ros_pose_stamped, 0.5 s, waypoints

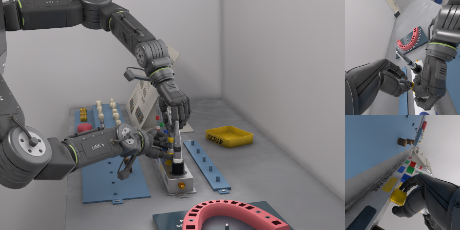R 542 -68 55, 91 7 -41, -8 100 0, 41, tips 13 12 104, 20 66 105, 6 66 105, -8 34 55, -18 33 50. L 540 -69 131, 0 2 -100, -44 90 2, 8, tips 15 -29 104, 18 -51 105, 3 -49 105, -10 -45 102, -23 -47 91. Base. Camera 329 -1433 514, 15 96 -25, 99 -16 -3
right_pose: {position: {x: 0.5416, y: -0.0679, z: 0.0555}, orientation: {x: -0.033, y: 0.838, z: 0.023, w: 0.544}}
right_gripper: {position: 0.0410}
right_thumb: {thumb_x: 0.0125, thumb_y: 0.0125, thumb_z: 0.1043}
right_index: {index_x: 0.0200, index_y: 0.0660, index_z: 0.1053}
right_middle: {middle_x: 0.0056, middle_y: 0.0661, middle_z: 0.1049}
right_ring: {ring_x: -0.0082, ring_y: 0.0341, ring_z: 0.0551}
right_little: {little_x: -0.0180, little_y: 0.0327, little_z: 0.0496}
left_pose: {position: {x: 0.5398, y: -0.0690, z: 0.1309}, orientation: {x: -0.228, y: 0.974, z: 0.012, w: 0.003}}
left_gripper: {position: 0.0085}
left_thumb: {thumb_x: 0.0147, thumb_y: -0.0286, thumb_z: 0.1040}
left_index: {index_x: 0.0184, index_y: -0.0506, index_z: 0.1052}
left_middle: {middle_x: 0.0033, middle_y: -0.0488, middle_z: 0.1054}
left_ring: {ring_x: -0.0104, ring_y: -0.0446, ring_z: 0.1024}
left_little: {little_x: -0.0234, little_y: -0.0467, little_z: 0.0912}
base: {forward: 0.0000, left: 0.0000, turn_left: 0.000}

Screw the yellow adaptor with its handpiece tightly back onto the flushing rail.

right_pose: {position: {x: 0.5419, y: -0.0685, z: 0.0551}, orientation: {x: -0.144, y: 0.827, z: 0.098, w: 0.534}}
right_gripper: {position: 0.0309}
right_thumb: {thumb_x: 0.0125, thumb_y: 0.0175, thumb_z: 0.1042}
right_index: {index_x: 0.0200, index_y: 0.0610, index_z: 0.1053}
right_middle: {middle_x: 0.0056, middle_y: 0.0611, middle_z: 0.1049}
right_ring: {ring_x: -0.0082, ring_y: 0.0340, ring_z: 0.0555}
right_little: {little_x: -0.0178, little_y: 0.0327, little_z: 0.0497}
left_pose: {position: {x: 0.5409, y: -0.0701, z: 0.1321}, orientation: {x: 0.250, y: 0.968, z: 0.000, w: 0.002}}
left_gripper: {position: 0.0000}
left_thumb: {thumb_x: 0.0129, thumb_y: -0.0465, thumb_z: 0.0970}
left_index: {index_x: 0.0169, index_y: -0.0402, index_z: 0.1015}
left_middle: {middle_x: 0.0038, middle_y: -0.0428, middle_z: 0.1029}
left_ring: {ring_x: -0.0104, ring_y: -0.0445, ring_z: 0.1024}
left_little: {little_x: -0.0233, little_y: -0.0468, little_z: 0.0912}
base: {forward: -0.0001, left: 0.0000, turn_left: 0.000}
